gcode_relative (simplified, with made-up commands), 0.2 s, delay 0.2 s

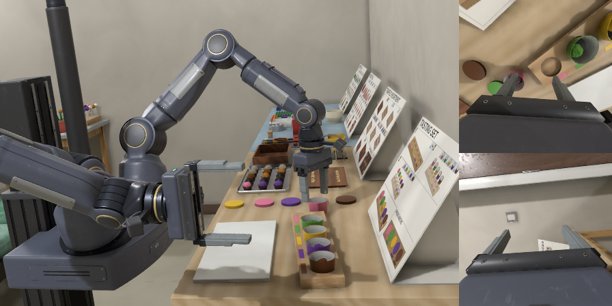R 459 -391 260, 100 -7 0, 0 0 -100, 110. L 539 198 80, 1 0 -100, -57 -82 0, 72. Base. Camera 626 -1135 520, -22 95 -22, 97 21 -9

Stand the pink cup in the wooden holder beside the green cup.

T2 G91 G1 X1.1 Y18.1 Z-9.3
